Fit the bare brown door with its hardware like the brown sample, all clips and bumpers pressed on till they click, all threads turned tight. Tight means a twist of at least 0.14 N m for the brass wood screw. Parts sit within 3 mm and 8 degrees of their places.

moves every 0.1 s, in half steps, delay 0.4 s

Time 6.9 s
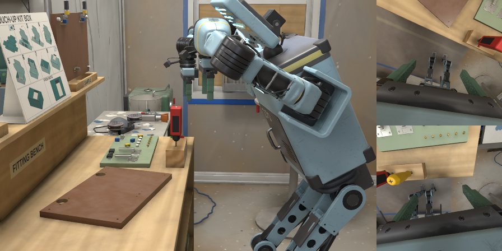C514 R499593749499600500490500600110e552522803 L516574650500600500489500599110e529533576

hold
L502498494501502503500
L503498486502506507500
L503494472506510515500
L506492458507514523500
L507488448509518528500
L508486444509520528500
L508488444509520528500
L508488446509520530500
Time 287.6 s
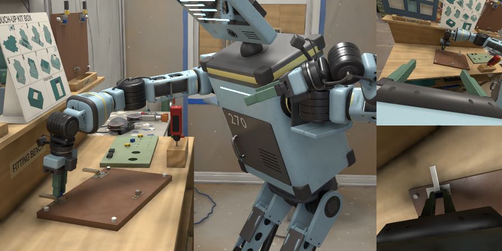C514 R400637593487599505533500594019e452571653 L536551526414540531534500594110e654556523

R509512492
R511514491
R508514494
R503500499
hold
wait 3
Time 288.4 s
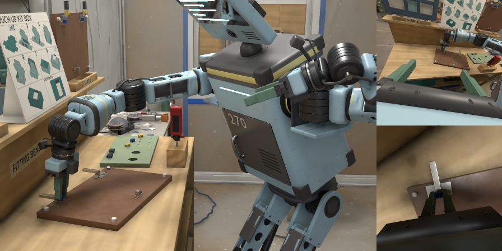C514 R402639592487599505533500594019e452572652 L536551526414540531534500594110e654556523

R500504500500502500500
R500508500500504500500
R500510500
R500508500
R500508500
R500508500
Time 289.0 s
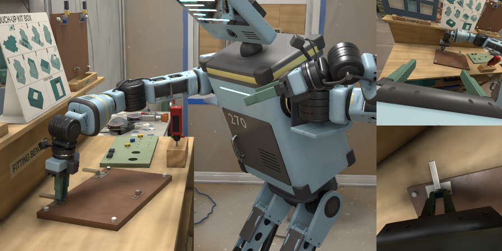C514 R402639592487599505534500594019e452572652 L536551526414540531534500594110e654556523

R500506500
hold
hold
R499510502
R499514502
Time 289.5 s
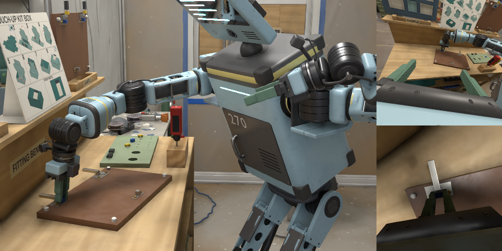C514 R402641592487599505535500594019e452574652 L536551526414540531534500594110e654556523

R499520502
R499524502
R499524502501500498500
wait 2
R499512502
R501502503
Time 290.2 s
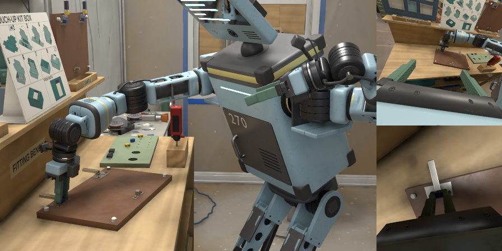C514 R402642592487599505535500594019e453574651 L536551526414540531534500594110e654556523

R502500501
R500498500500500500510
R500498500500500500506
R500494500
R500482500e497482503
R501466504500500500503
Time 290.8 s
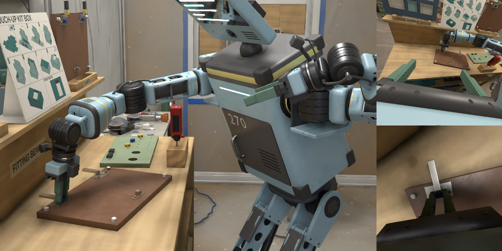C514 R402642592487599505535500594019e452574652 L536551526414540531534500594110e654556523

R504462520
R508468540501500498503
R514482572501502498500
R520492597499502497503
R524498609e479488626
